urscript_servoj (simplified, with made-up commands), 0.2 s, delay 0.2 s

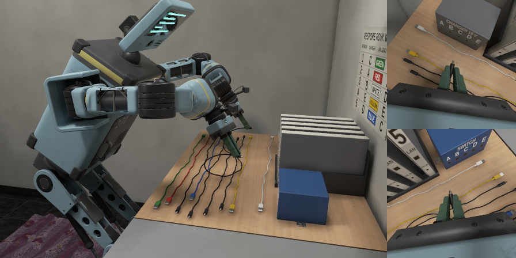R joints 132 30 -101 114 -119 87 -78, 556 -124 112, 55 -15 -82, -25 -97 1, 9. L joints 140 53 -113 122 -122 76 -89, 553 271 103, 55 16 -82, 27 -96 -1, 10. Torso joints 331. Base. Camera 684 -1249 509, -23 94 -27, 97 24 1
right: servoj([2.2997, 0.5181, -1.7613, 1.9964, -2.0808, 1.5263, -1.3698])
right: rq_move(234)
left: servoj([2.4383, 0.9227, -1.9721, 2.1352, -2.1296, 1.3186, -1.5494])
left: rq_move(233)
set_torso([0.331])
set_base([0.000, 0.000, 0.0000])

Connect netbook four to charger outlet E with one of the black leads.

right: servoj([2.2325, 0.3273, -1.7723, 1.7372, -2.1173, 1.3141, -1.6104])
right: rq_move(255)
left: servoj([2.3560, 0.8302, -2.0055, 1.9880, -2.1768, 1.0745, -1.7519])
left: rq_move(255)
